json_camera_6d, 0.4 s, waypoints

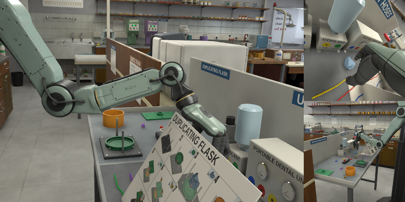R 154 170 849, -11 98 16, 88 17 -44, 49, tips 20 10 149, 19 104 150, 8 52 89, -14 48 80. Base. Camera 465, 3 -97 -25
{"arm": {"position": [0.154, 0.170, 0.849], "rotation": [0.460, -0.097, 0.883, 0.882, 0.168, -0.441], "gripper": 0.049, "thumb": [0.020, 0.010, 0.149], "index": [0.019, 0.104, 0.150], "middle": [0.008, 0.052, 0.089], "ring": [-0.014, 0.048, 0.080]}, "base": [0.000, 0.000, 0.000]}

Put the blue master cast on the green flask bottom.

{"arm": {"position": [0.192, 0.198, 0.822], "rotation": [0.652, -0.031, 0.757, 0.747, 0.192, -0.636], "gripper": 0.051, "thumb": [0.020, 0.008, 0.149], "index": [0.020, 0.103, 0.150], "middle": [0.008, 0.052, 0.089], "ring": [-0.014, 0.048, 0.080]}, "base": [0.000, 0.000, 0.000]}
